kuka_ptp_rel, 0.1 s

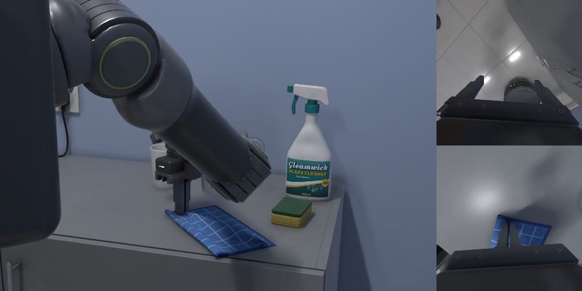R joints 19 48 77 46 -100 -23, 492 -528 16, 0 0 -100, 30 -95 0, 3. L joints 46 10 65 12 -110 7, 641 234 55, 0 0 -100, 0 -100 0, 110. Torso joints 754. Camera -566 -14 461, 84 -48 -25, -49 -87 1

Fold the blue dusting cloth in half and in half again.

R: PTP_REL {A1 -0.02, A2 -0.05, A3 0.10, A4 -0.03, A5 -0.05, A6 0.08}
R: GRIP(5.8)
